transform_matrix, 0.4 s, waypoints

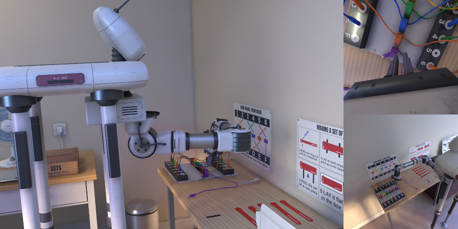R 635 365 76, -14 34 -93, 84 54 7, 14. Base. Camera 47 -1252 608, 23 96 -16, 97 -24 -5
matrix: -0.530 0.836 -0.140 0.635 0.768 0.544 0.338 0.365 0.359 0.072 -0.931 0.076; gripper: 0.014
base: 0.000 0.000 0.000

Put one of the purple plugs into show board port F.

matrix: 0.282 0.958 0.053 0.606 0.940 -0.287 0.187 0.356 0.194 -0.003 -0.981 0.087
